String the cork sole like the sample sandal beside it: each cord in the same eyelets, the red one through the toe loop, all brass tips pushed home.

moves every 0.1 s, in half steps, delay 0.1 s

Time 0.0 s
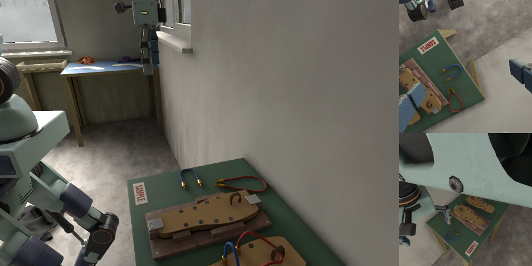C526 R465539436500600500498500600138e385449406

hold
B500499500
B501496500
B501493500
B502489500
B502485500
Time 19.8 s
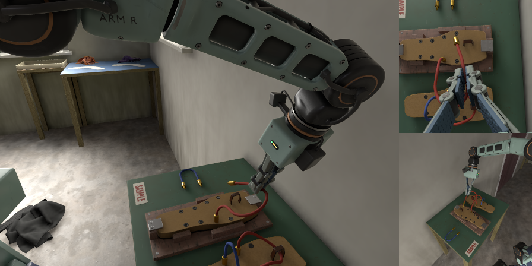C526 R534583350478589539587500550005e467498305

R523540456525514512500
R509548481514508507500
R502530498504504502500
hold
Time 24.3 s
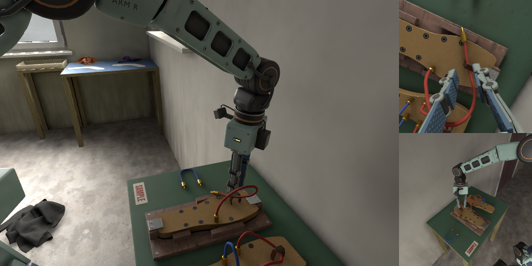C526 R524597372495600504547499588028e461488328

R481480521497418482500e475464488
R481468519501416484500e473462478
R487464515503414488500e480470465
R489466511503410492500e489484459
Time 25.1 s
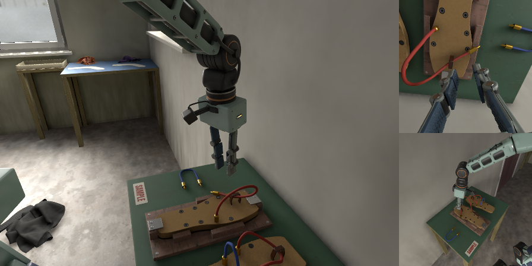C526 R517587379509599510426500567028e455479316

R497502508504410500500
R495506508504410500500
R495510508502410498500e533550476
R495520508502412500500e533556486
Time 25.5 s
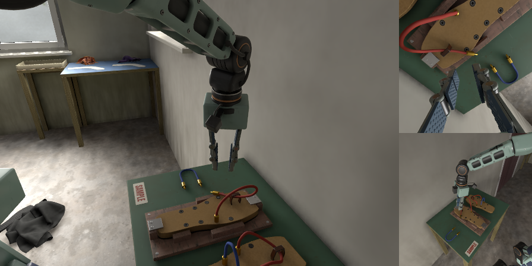C526 R516587381500599515400500504028e461487309

R497540510502414500500e534562500
R495560512502422500500
R495564510502440500500
R496554506502462500500
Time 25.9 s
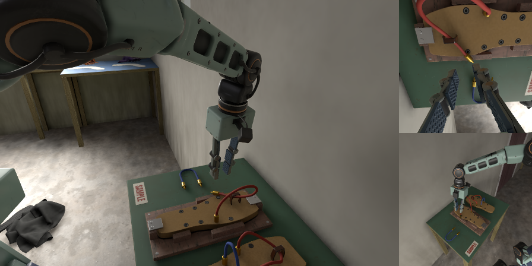C526 R515596383490599514418500443028e469500309

R498530502500482500500
R498510502500494500500
hold
hold
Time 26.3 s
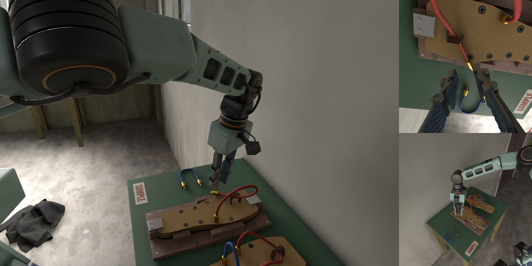C526 R514603384487598512430500429028e471507311

R498500498491500491500
R496502498481498481496
R494504500474496474500
R496506498470496470495
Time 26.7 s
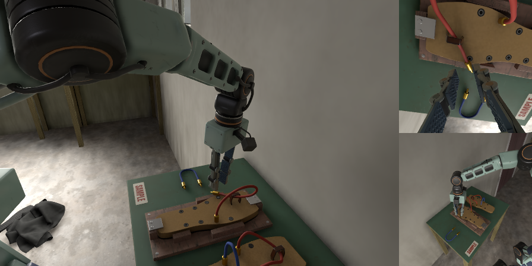C526 R514603383494600506430500428027e470502313

R494506498468498468500
R494508498468498466500e476470572
R494510498468496466500e478482571
R496514496472496470500
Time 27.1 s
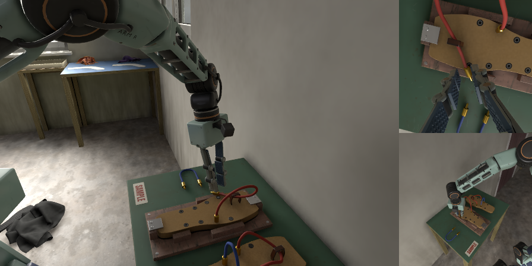C526 R513605383519597483432500427023e464494328

R496522498481498479500
R498526500489498491477
R500518500
hold
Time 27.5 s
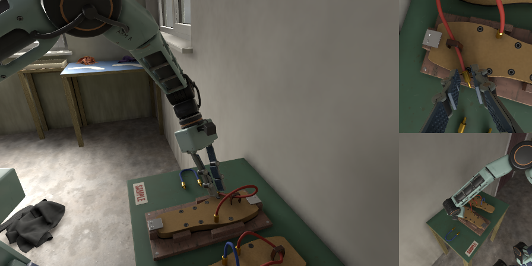C526 R512609383535589469434500425022e462494339

hold
hold
hold
hold
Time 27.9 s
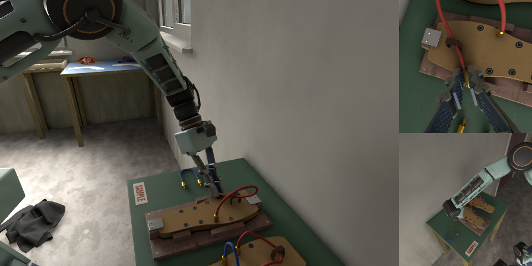C526 R512610383535589469434500425011e462495340

hold
R478490503496494494500
R454478509489486487500
R441466512485480479500
R442466508480478475500
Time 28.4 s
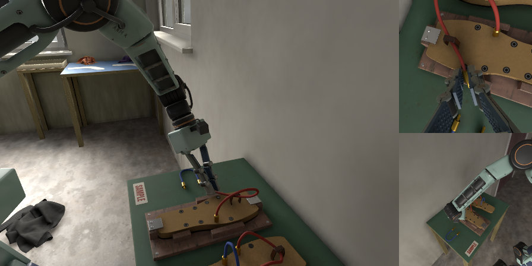C526 R508608383541586468438500421011e459491342

R460474497478482471500
R477484491478488467500e477504552
R493488484478492465500
R501490480478492465500
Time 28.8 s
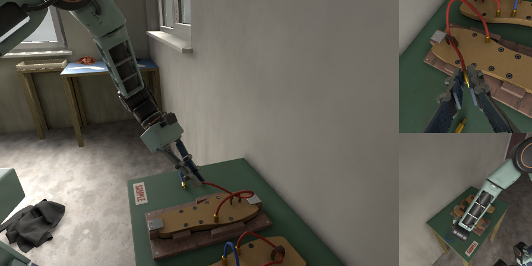C526 R499602383563569464450500414011e451486352

R503494478480492465500
R505498478482494463500
R507508482482496463500
R509518485482496465500
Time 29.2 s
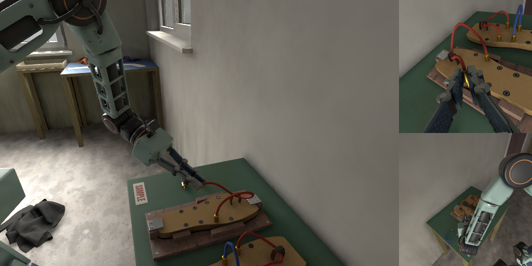C526 R499601379580544460455500411011e448493364

R509522489486496471500
R508522494491498479500
R506512498495500488500
R502504498498500496500
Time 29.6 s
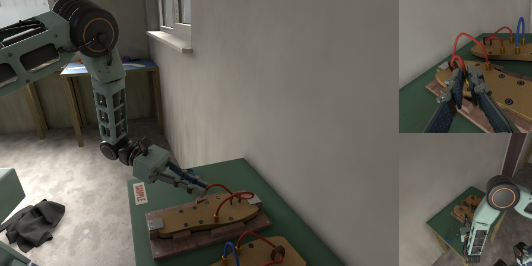C526 R501605377589521458457500410011e448508375

hold
hold
R510510497
R516520495e514520495
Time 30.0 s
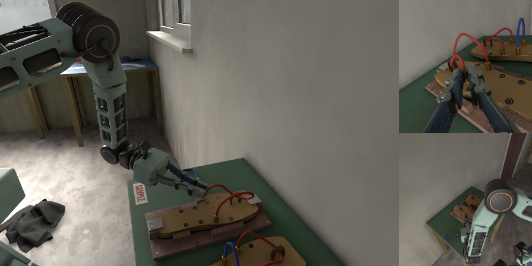C526 R501605376589519458458500409011e447510376

R512524497
R504522500
R500514500
R498510500
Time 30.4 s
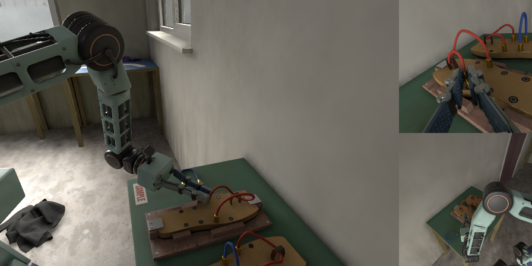C526 R504609376589518458457500410011e449514376

hold
R498508500500500504500
R498510500
R492520502
R486532505
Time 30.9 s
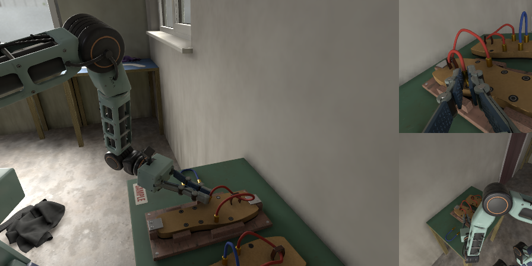C526 R504609376589517458457500410011e449515377

R486538505
R492530502
R494530502
R494532502
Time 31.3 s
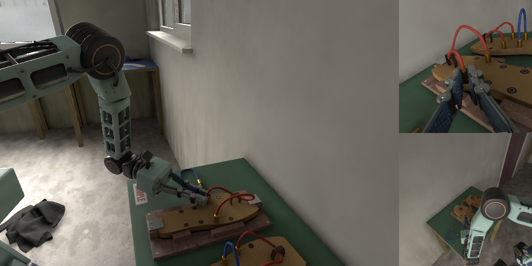C526 R503612376589515458457501410011e449519379

hold
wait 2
R494534502
hold
R494536502
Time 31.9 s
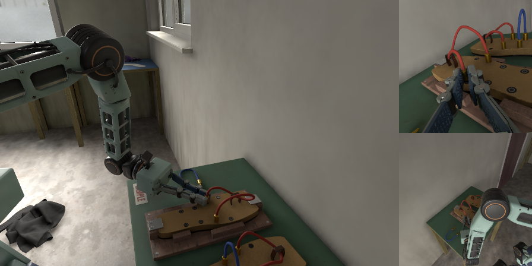C526 R503612376590514458457501410011e448519379

hold
hold
R494538502
hold
R494540502
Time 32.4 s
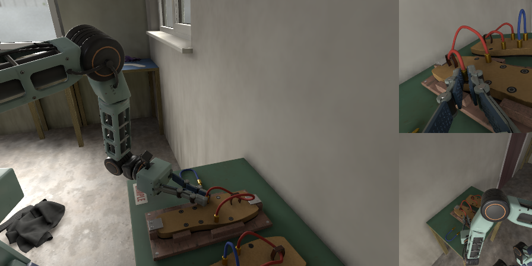C526 R503612376590513458457501410011e448520379

hold
R494542502
hold
hold
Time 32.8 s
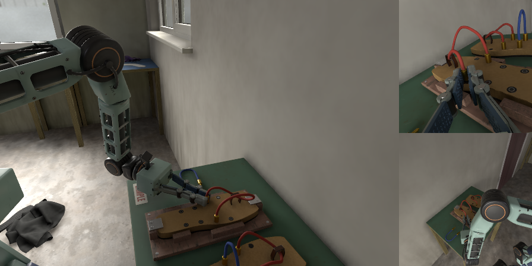C526 R503612376590513458457501410011e448520379

R496522500502500508500
R498506500500500502510
R500502500500500502507
hold
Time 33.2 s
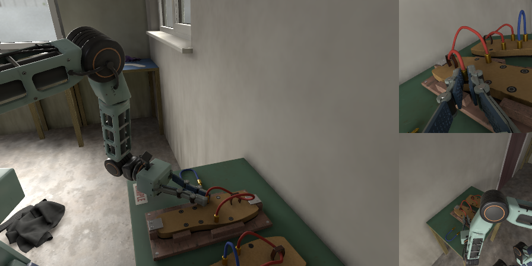C526 R503612376590511457457500410012e448521380

hold
R500500498
R500488498
R500472498e503478490
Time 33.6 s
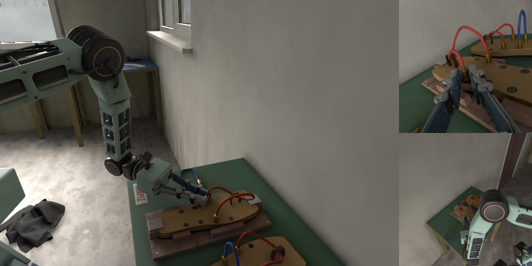C526 R503612376590513458457500410018e448520380

R502466500
R502468500
R502480500
R500494500
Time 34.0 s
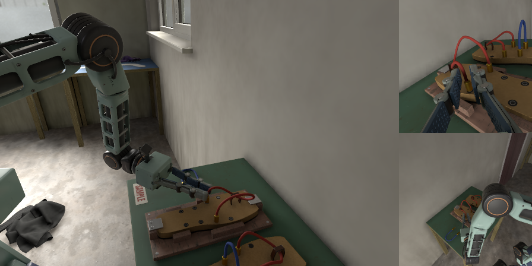C526 R503605376590513458457500410018e448513377

hold
R500502500500500498482
hold
hold
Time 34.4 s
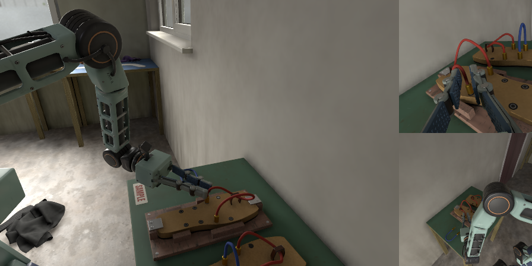C526 R503604376590513457457500410017e448513377

R500500500
hold
hold
hold
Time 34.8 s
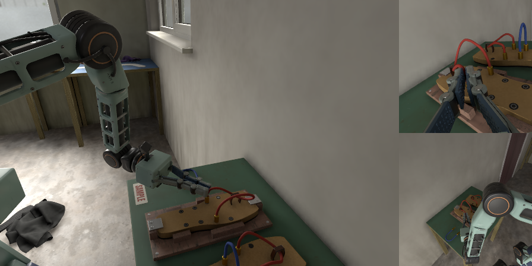C526 R503604376590512458457500410005e448513378

hold
R500508500
R500516500
R498522500
R498526500
R500528500500500504500
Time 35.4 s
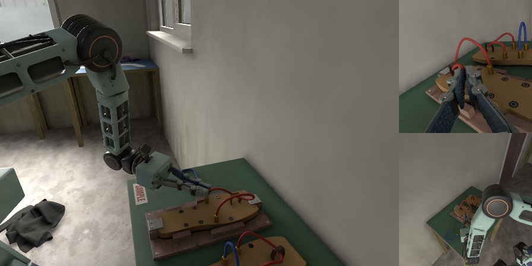C526 R503606376590511457457501410005e448515378

R498534500
R498538500
R500542498
hold
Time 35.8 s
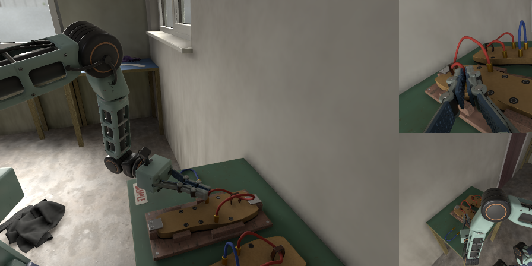C526 R503607376590508457457501410005e447518380

hold
R500540498
hold
R500538498
R500522498500500508500
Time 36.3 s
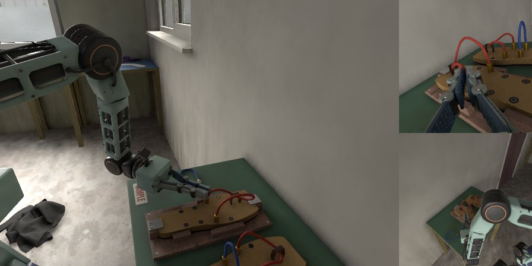C526 R503607376590507457457501410005e447519380

R500506498500500502518
R500504500500502502500e492498506
Re494496504
R500498500
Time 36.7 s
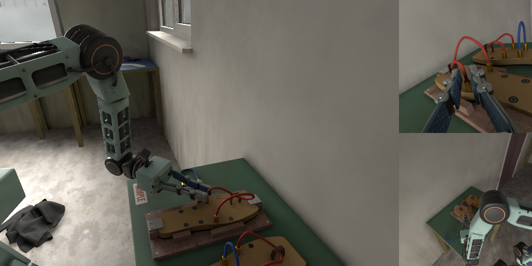C526 R503607376590506456456501410022e446519381

hold
hold
hold
R479492511502500506503
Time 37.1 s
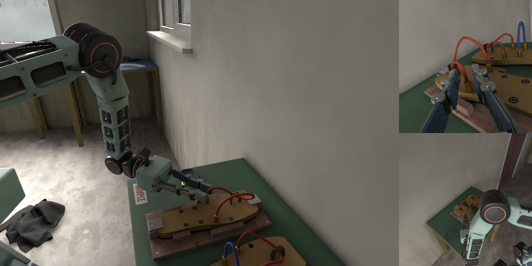C526 R503607376590507456456501410024e446518381

R457484523507502512504
R462482526513510519500
R479488521516520527500
R491490517518526531500
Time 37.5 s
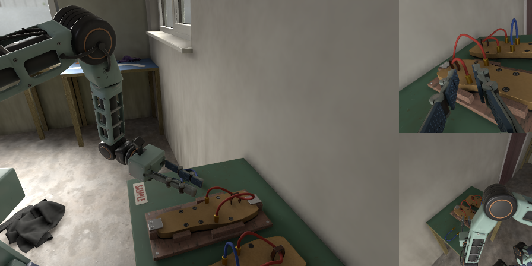C526 R496604380586520453452502413028e444511380

R495492514520528531500
R499492512524528529500
R503494510524528529500
R503494510524532527500
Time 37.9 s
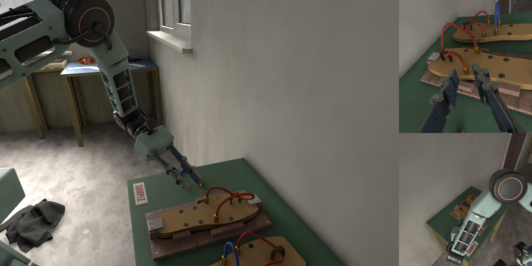C526 R495602383567547442434501425028e447501372

R503496510525534522500e528494460
R503496512525538518500e528502464
R505496510523542517500e524510472
R503498510523544513500e522512475
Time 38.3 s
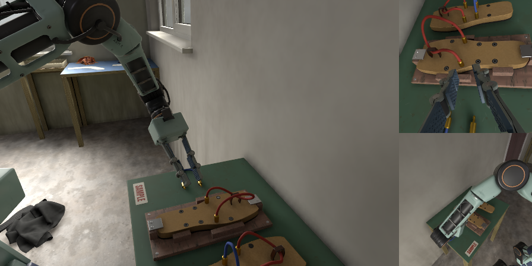C526 R495601386540567438416501446028e453499363

R502500508525546510500
R502498508525550508500
R502500508524552504500
R502500508524554502500
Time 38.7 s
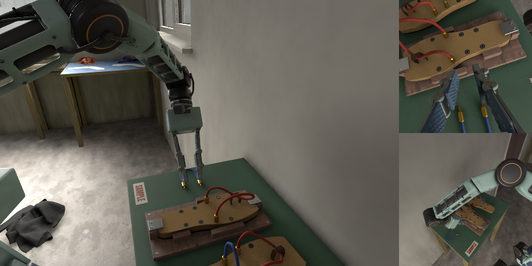C526 R496601388512581442402501481028e458502358

R502498506522556501500
R500500506522560499500
R498500506524560495500
R498498506521564491500e513484449
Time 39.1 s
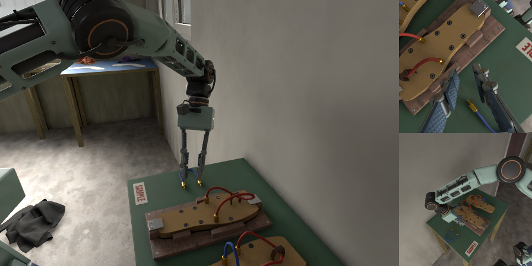C526 R496601390490590457403501525028e462503351

R496498506521566491500
R495502508519568489500
R495500508517570485500
R493500508515572483500
